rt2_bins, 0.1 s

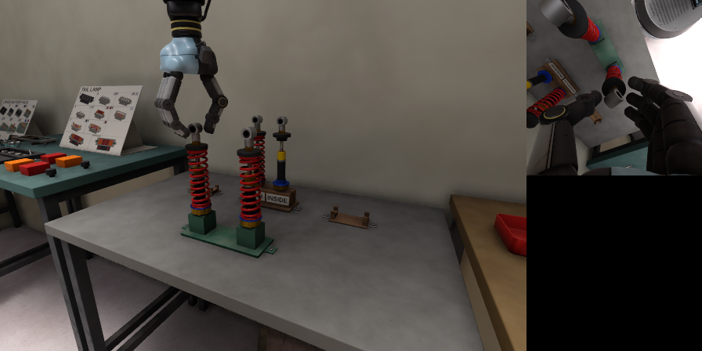R 653 126 270, 0 0 -100, -80 60 -1, 42, tips 0 -34 176, 30 31 178, 0 31 178, -30 31 178. Camera 141 -244 343, 89 35 -30, 37 -93 0

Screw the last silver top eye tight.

0 128 128 128 128 128 164 190 128 130 128 128 127 128 128 126 128 128 127 128
